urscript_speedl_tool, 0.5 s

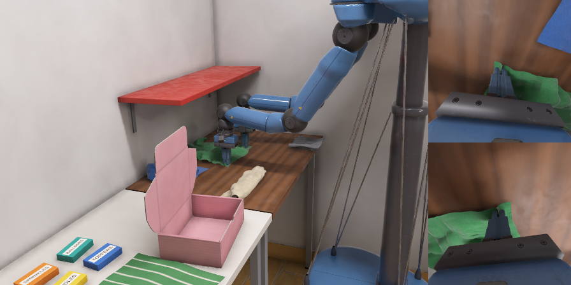R 122 628 1883, 0 100 0, 91 0 -42, 2. L 26 628 1665, -1 100 0, -91 -1 42, 2. Base. Camera 642, -1 31 95, 100 5 0

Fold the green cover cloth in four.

speedl(in_tool([0.004, 0.065, -0.038, 0.21, 0.00, 0.00]), a=5) # right
rq_move(248) # right
speedl(in_tool([-0.002, -0.065, -0.039, -0.19, 0.00, 0.00]), a=5) # left
rq_move(255) # left
set_base([0.000, 0.000, 0.000])
